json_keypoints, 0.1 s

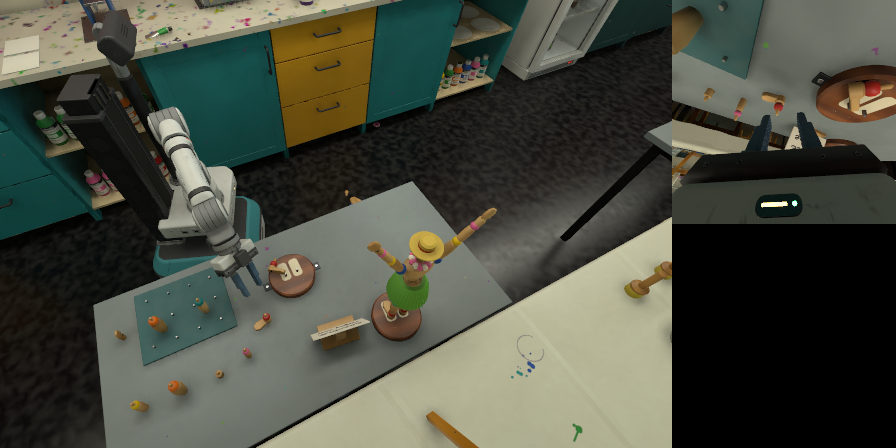R 349 -608 808, 32 -54 -78, 65 72 -24, 37. Base. Camera 525 -1020 1662, 7 57 -82, 99 -11 1
{"arm": {"points": [310.7, -543.6, 901.3, 330.6, -629.0, 814.5, 367.4, -587.8, 801.1]}, "base": [0.0, 0.0, 0.000]}

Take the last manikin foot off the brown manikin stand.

{"arm": {"points": [324.8, -524.6, 909.7, 339.1, -613.1, 825.0, 364.0, -568.0, 801.1]}}
